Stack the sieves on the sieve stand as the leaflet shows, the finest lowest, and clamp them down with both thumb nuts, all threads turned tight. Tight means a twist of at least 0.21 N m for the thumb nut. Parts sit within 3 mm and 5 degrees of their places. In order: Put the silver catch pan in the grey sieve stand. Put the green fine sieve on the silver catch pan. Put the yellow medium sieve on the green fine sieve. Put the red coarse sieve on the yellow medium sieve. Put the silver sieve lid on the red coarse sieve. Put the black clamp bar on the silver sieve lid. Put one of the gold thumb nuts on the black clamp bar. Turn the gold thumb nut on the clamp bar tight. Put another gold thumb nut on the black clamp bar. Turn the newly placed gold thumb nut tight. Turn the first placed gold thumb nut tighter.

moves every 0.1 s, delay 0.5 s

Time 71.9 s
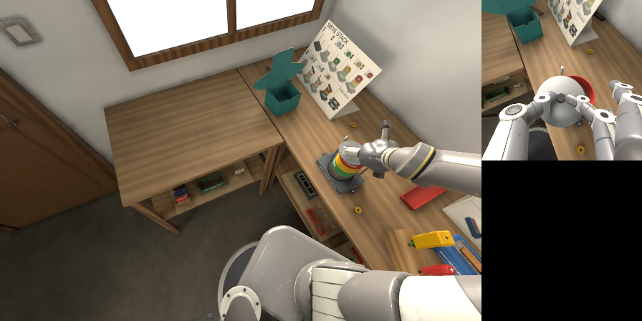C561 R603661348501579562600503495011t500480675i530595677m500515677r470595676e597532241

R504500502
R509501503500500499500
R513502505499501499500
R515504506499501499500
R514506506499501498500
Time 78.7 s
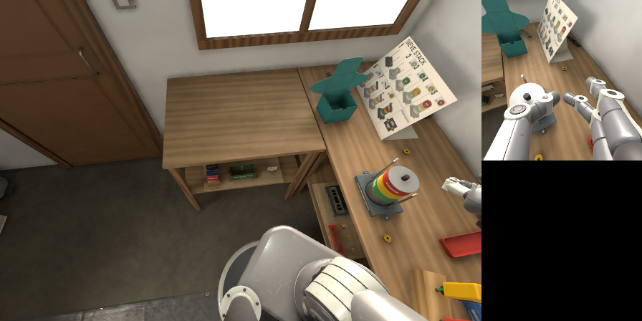C561 R665648310527564572595494469004t500485676i530554690m500513678r470556688e601553186

Ri500497500r500489499 B500500523
R501500499i500497499r500492499 B501500510
R501500498r500494499 B507500499
Ri500497499r500496499 B518500490
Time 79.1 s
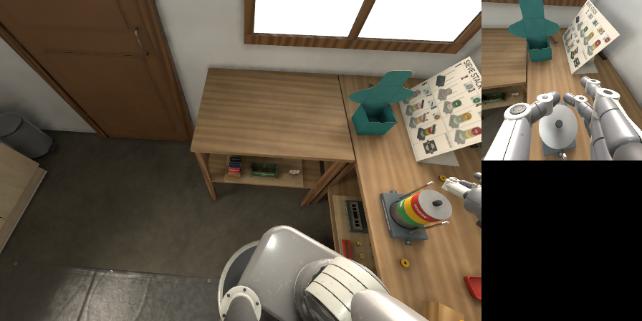C561 R665648310527564572595494469004t500485676i530544690m500513678r470542688e601553187

Rt500502499i500496499r500497499 B532499484
R501501503500500500500t500504498i500495499r500497499 B544499479
Rt500503498i500495499r500497499 B552499477
R501500500t500502498i500495499r500497499 B557499474
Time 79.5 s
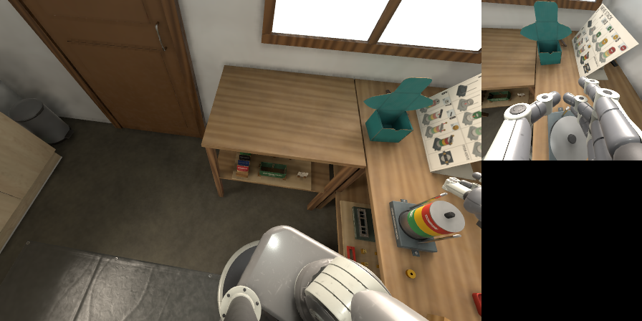C561 R665648310527564572595494469003t500486675i530540690m500513678r470529687e602553188

Rt500502498i500495499r500498499 B559498472
Rt500502498i500496499r500498499 B557498473
Ri500496499r500498499 B551499478
Rt500500499i500497499r500498499 B542499483
